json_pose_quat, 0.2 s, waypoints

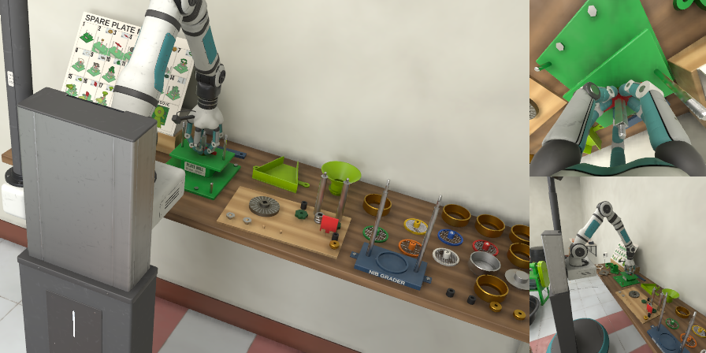R 534 3 82, 2 1 -100, 100 -3 2, 25, tips 0 -14 146, 16 -5 147, 13 20 147, -14 20 146, -16 -5 146. Base. Camera -1106 -655 1119, 82 22 -53, 34 -93 13
{"arm": {"position": [0.534, 0.003, 0.082], "rotation": [0.001, 0.717, 0.697, 0.011], "gripper": 0.025, "thumb": [0.000, -0.014, 0.146], "index": [0.016, -0.005, 0.147], "middle": [0.013, 0.020, 0.147], "ring": [-0.014, 0.020, 0.146], "little": [-0.016, -0.005, 0.146]}, "base": [0.000, 0.000, 0.000]}

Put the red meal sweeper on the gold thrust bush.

{"arm": {"rotation": [0.002, 0.717, 0.697, 0.011], "gripper": 0.036, "thumb": [0.000, -0.022, 0.146], "index": [0.023, -0.008, 0.146], "middle": [0.018, 0.026, 0.146], "ring": [-0.018, 0.025, 0.146], "little": [-0.023, -0.007, 0.146]}, "base": [0.000, 0.001, 0.000]}
